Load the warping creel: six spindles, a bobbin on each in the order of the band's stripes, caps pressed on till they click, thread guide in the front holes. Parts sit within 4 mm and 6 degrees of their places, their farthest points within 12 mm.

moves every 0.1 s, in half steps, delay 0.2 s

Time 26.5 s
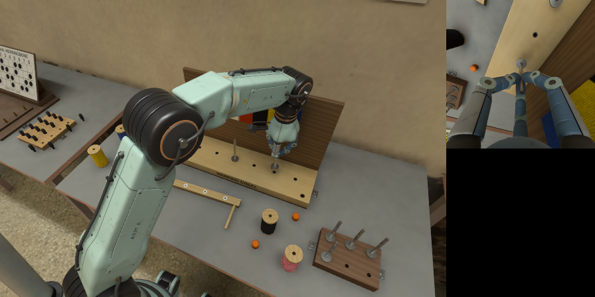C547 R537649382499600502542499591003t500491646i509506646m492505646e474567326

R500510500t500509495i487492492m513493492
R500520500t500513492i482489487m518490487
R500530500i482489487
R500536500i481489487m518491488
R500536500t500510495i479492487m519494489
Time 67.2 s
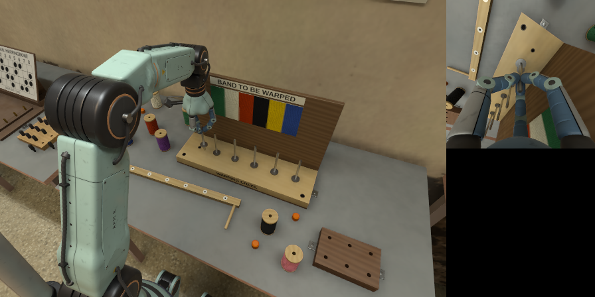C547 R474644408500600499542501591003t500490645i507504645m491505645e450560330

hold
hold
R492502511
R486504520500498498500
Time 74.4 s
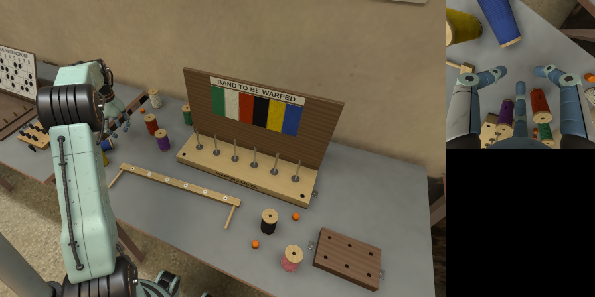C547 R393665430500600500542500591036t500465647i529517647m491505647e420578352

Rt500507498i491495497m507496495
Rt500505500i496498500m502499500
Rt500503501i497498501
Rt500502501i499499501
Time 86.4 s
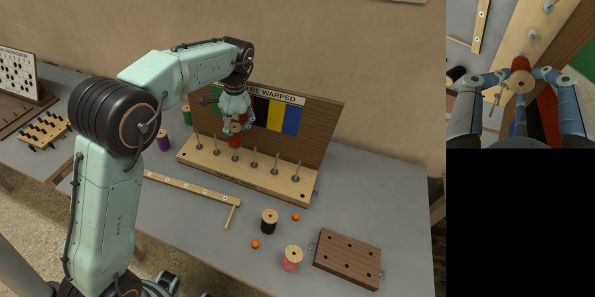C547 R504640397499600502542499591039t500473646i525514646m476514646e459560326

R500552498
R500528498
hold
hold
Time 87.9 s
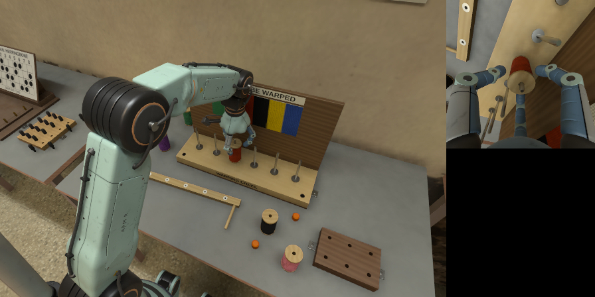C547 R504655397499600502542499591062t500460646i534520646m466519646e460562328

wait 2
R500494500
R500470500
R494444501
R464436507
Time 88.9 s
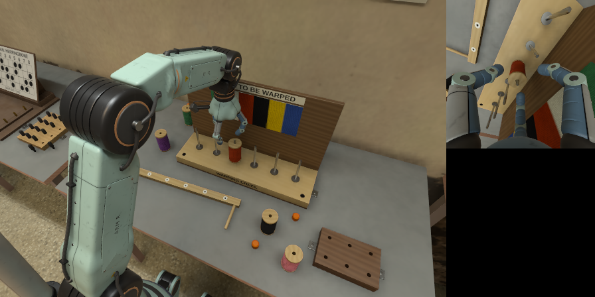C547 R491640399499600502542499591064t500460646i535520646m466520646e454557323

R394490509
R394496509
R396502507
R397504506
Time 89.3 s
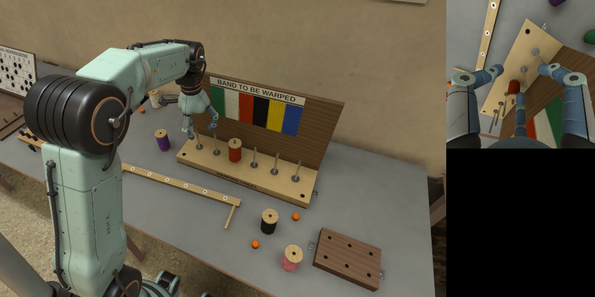C547 R465638401500600501542499591064t500460646i535520646m466520646e447554320

R393508503498500500500
R396512501
R397514504
R398516502
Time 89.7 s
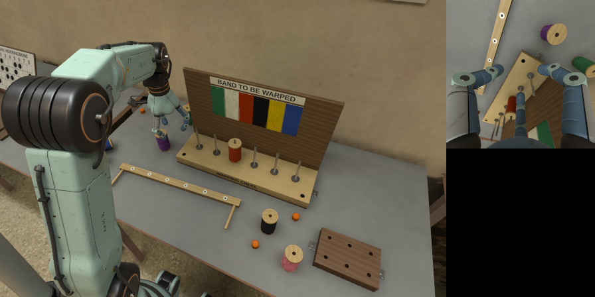C547 R443640402501600500542499591064t500460646i535520646m466520646e442553319

R396518501
R394520501
R396520501
R398520500
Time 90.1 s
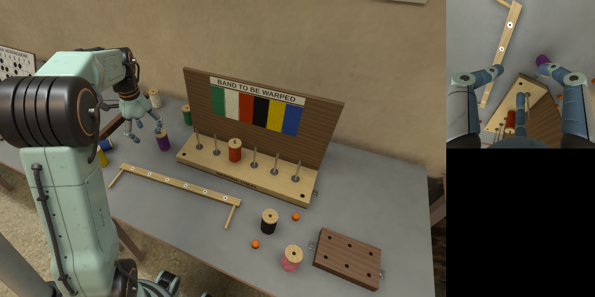C547 R423643402501600500542500591064t500460646i535520646m466520646e437554322

R400522500
R400522500
R398522502
R396522501
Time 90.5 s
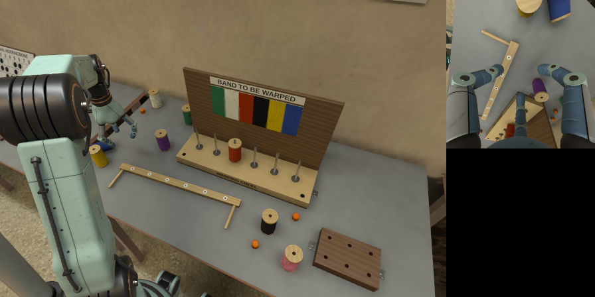C547 R401648402501600500542500591064t500460646i535520646m466520646e430557327

R400522500
R418518502
R438514502
R467508501
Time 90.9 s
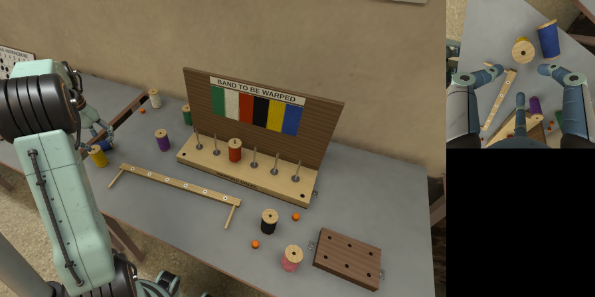C547 R380652403500600500542500591064t500460646i535520646m466520646e420561333

R490502500
hold
hold
R498520502t500504500i496498500m503498500
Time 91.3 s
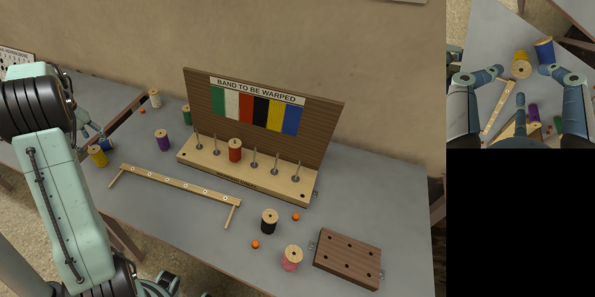C547 R376653403500600500542500591064t500460646i535520646m466520646e418562334

R498540502498500500500t500503500m504498500
R498546502t500504500m503498500
R500540500i496498499m504498499
R500530500t500507499i491495498m509495498
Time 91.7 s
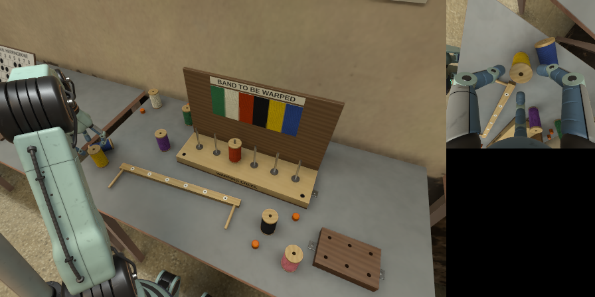C547 R375660403500600499542501591057t500463646i532519646m469518646e417564336

R500520500t500502500i497498500m503499500
R500510500t500499501i502501501m498501501
Rt500497501
Rm496502501
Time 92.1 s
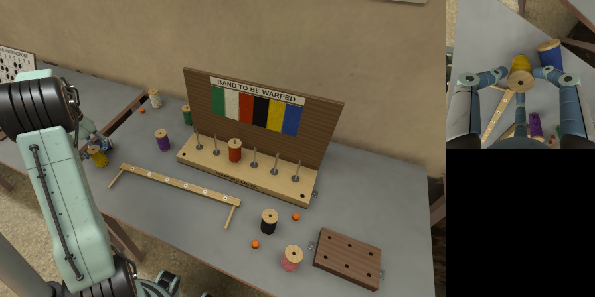C547 R375665403500600499542501591051t500466647i529517646m472517646e416565338

hold
Rt500505500i496497500m504498500
Ri496497500
Rt500505500
Rt500505500i496498500m504497500
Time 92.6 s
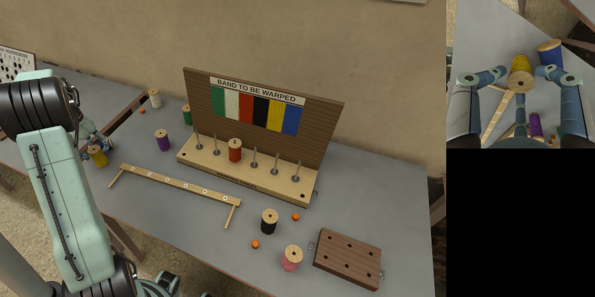C547 R375665403500600499542501591051t500467647i529517647m471517647e416565338

Rt500505500i496498500m504497500
Rt500505500i496498500m504497500
Rt500503499i497498499m504498499
Rt500507497i491495496m509495496
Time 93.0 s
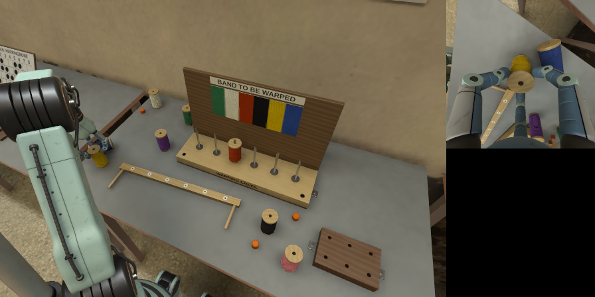C547 R375665403500600499542501591042t500472647i526515647m474515647e416565338

Rt500511495i486492494m514492494
Ri486492494m514492494
R498500500
hold
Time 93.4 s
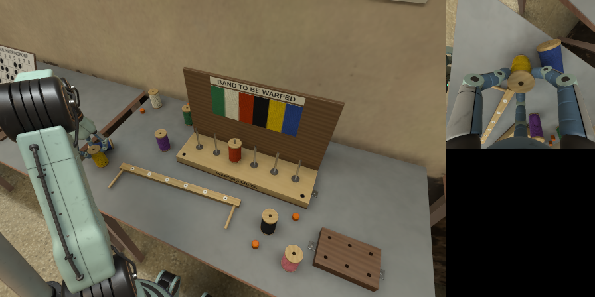C547 R375665403500600499542501591040t500473646i525514646m476515646e416565338

hold
R517480495
R539460490
R567454483
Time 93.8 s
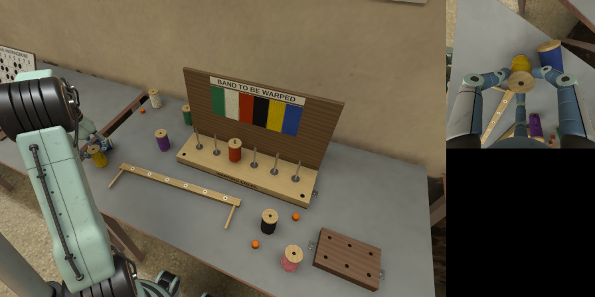C547 R376663403500600499542500591040t500473646i525514646m476515646e417564337

R586460477
R597462475
R597466473
R599468473
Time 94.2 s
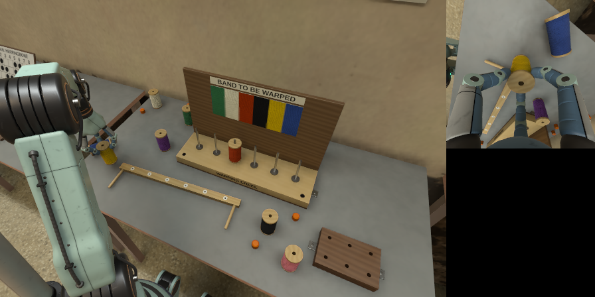C547 R393654398500600500542500591040t500473646i525514646m476515646e427557327

R601468474
R601468476
R599470475
R599472475
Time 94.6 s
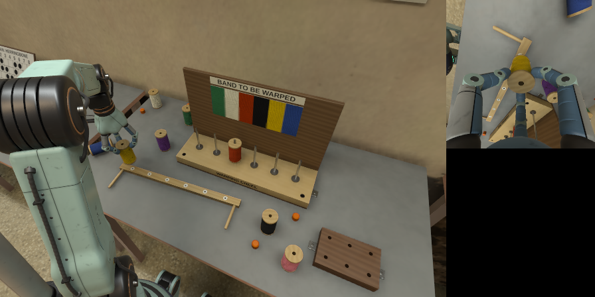C547 R415648392499600500542500591040t500473646i525514646m476515646e436552316

R601472476
R600474478
R602474478
R602474478
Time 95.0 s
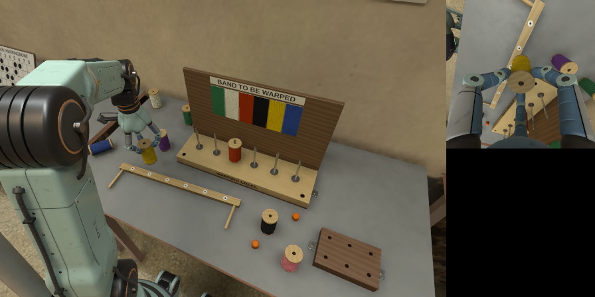C547 R436642387499600500542500591040t500473646i525514646m476515646e440549307

R602474478
R602476480
R604478482500500498500
R604478482
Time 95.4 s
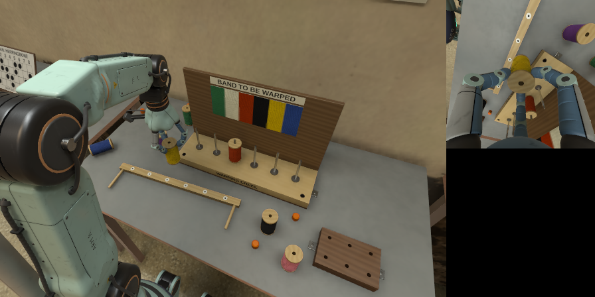C547 R459636382500600500542500591040t500473646i525514646m476515646e442548302

R606478483i486493494m513491494
R607478485
R605480487
R606482489
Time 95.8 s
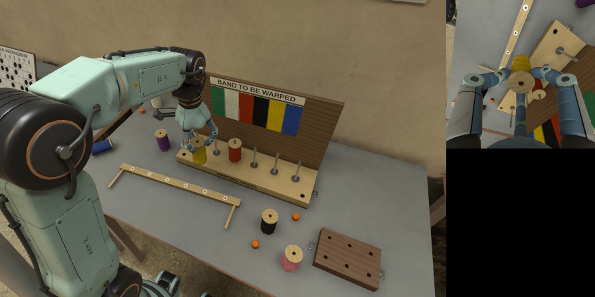C547 R481631378500600500542500591040t500473646i525514646m476514646e444548303

R606484489
R608486491
R607486493
R607488495
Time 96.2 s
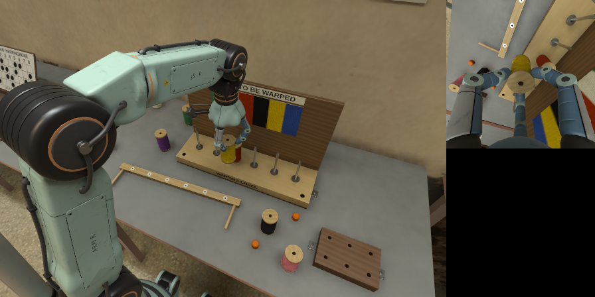C547 R504628375500600500542500591040t500473646i524514646m475514646e450551310

R609490498
R606494501
R604498503
R585504503
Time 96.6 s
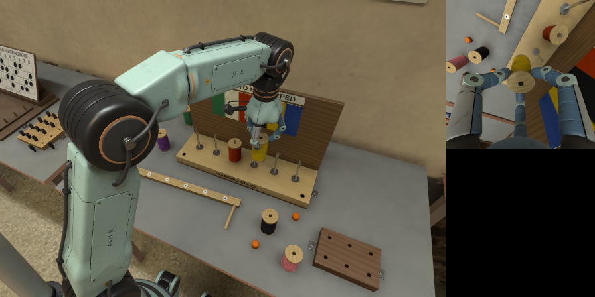C547 R527625375500600500542500591040t500473646i524514646m475514646e463557318

R567506503
R536504503
hold
hold
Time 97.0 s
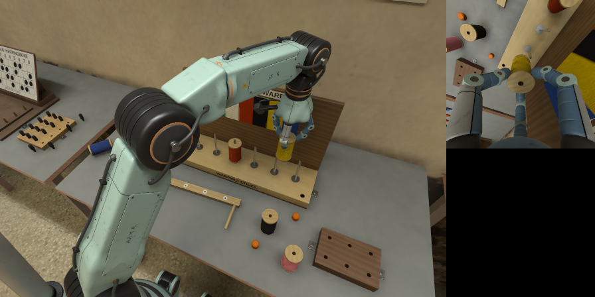C547 R542626375500600500542500591040t500473646i524514646m475514646e474564322

hold
R489502514
R478504528502500500500
R476504530
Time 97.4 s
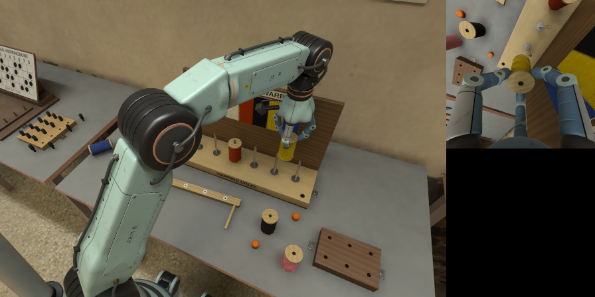C547 R540626377501600500542500591040t500473646i524514646m475514646e473564323

R483504521
R492508511
R497510504
R500510500
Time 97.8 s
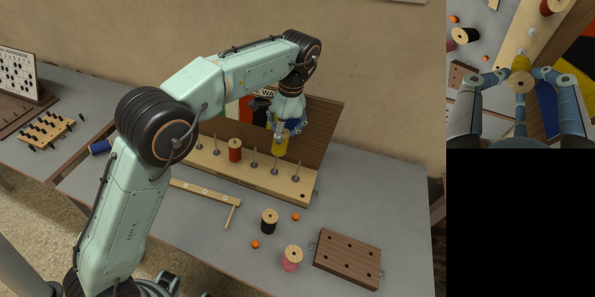C547 R537628381500600500542499591040t500473646i524514646m475514646e472564324

R500510500
R500512500
R500514500
hold
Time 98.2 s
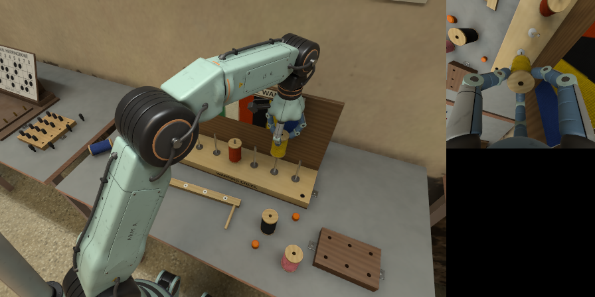C547 R537631381500600500542499591040t500473646i524514646m475514646e472565324

hold
hold
R500532500
R500566500
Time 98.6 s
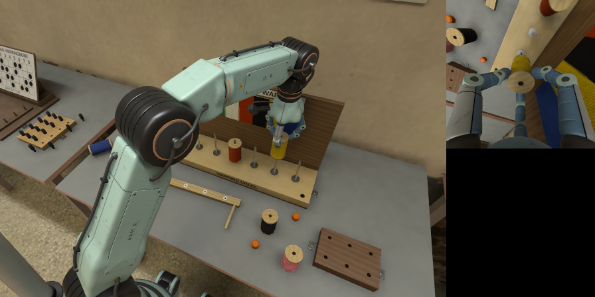C547 R537632381501600501542499591040t500473646i524514646m475514646e472565324

R500584500
R500582500
R500572500
R500554500
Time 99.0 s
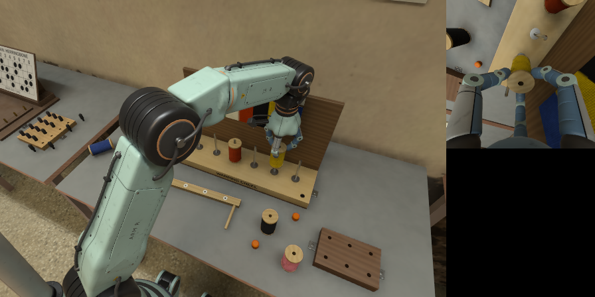C547 R537647381500600500542500591040t500473646i524514646m475514646e474566326

R500530500
hold
Ri487493495m514493494
hold
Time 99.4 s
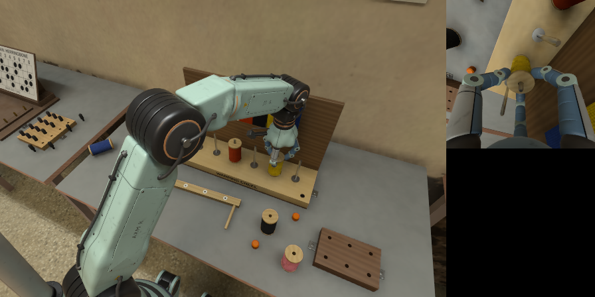C547 R537654382500600501542499591040t500473646i524514646m476514646e475568327

Rt500508498i490494497m510494496
R500502498t500503499i497498499m503498499
R500500500t500499500i501501500m499500500
R500500500t500497500i502502500m497501500
R500496500t500495500i504502500m496502500
R500470500t500486500i511507500m488507500
R494440499498496498500t500488500i510506500m490506500
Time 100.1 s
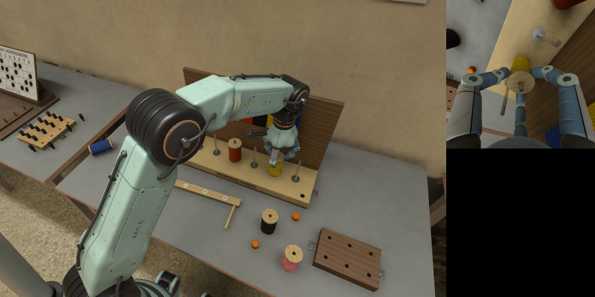C547 R537654381500600500542500591048t500468646i528516646m472516646e475567327

R469426500493486493500t500492500i507504500m493504500
R442428505490474490500
R421436506486470487500
R415448507486470487500
